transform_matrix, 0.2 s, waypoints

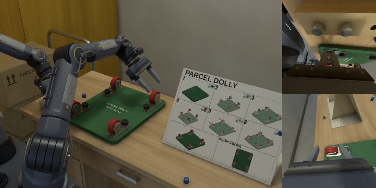R 639 -200 865, 11 -72 -68, -98 1 -17, 66. L 379 77 810, -1 -65 -76, 100 -1 0, 14. Base. Camera -411 -912 1550, 70 52 -50, 59 -81 -2
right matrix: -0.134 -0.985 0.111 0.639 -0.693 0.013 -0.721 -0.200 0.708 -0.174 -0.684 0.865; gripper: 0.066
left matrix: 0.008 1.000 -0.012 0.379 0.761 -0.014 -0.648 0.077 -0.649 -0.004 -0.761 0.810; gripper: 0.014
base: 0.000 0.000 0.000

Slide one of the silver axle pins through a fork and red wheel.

left matrix: 0.009 1.000 -0.013 0.379 0.760 -0.015 -0.650 0.069 -0.650 -0.004 -0.760 0.810; gripper: 0.000
